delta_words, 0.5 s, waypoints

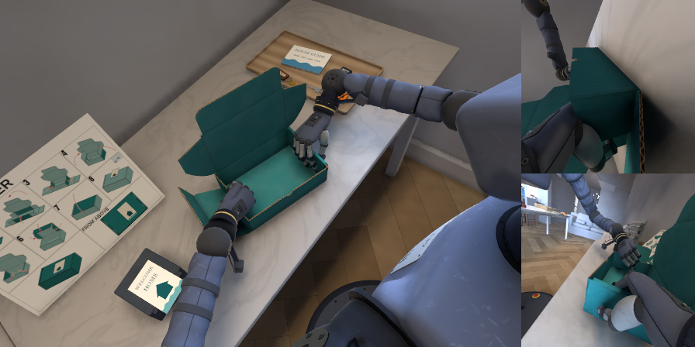R 51 774 509, 2 87 -49, -76 -30 -57, 3, tips 21 37 123, 21 56 125, 4 54 124, -12 52 121, -29 56 109. L -178 772 429, -45 56 70, -84 0 -54, 0, tips 19 -36 108, 20 -49 107, 6 -46 62, -10 -43 56, -22 -42 51. Base. Camera 811, -11 84 53, 99 13 0

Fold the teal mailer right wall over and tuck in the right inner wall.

R left 15 down 15 away 13 tipaway 17 cw 6 tipleft 1 open 4t494494502i500496500m500500502r500503500l502497500 L left 1 down 8 tipaway 1 tipleft 1t503476483i504517485m500500501r500500500l501500500 B500500500
